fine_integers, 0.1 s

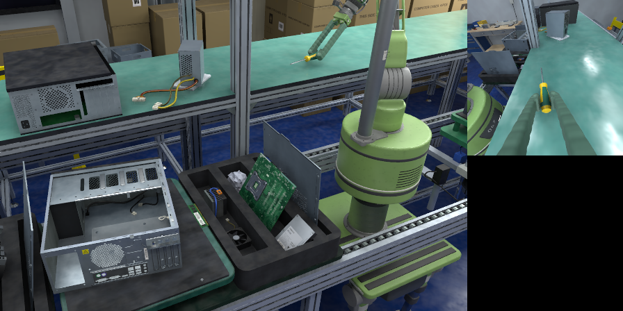R 531 9 1182, -13 73 -68, 98 18 0, 28. Camera -1045 1199 1846, 76 -37 -53, -44 -90 0
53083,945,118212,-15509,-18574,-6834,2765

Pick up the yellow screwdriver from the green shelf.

52955,1074,119044,-15469,-18534,-6850,0
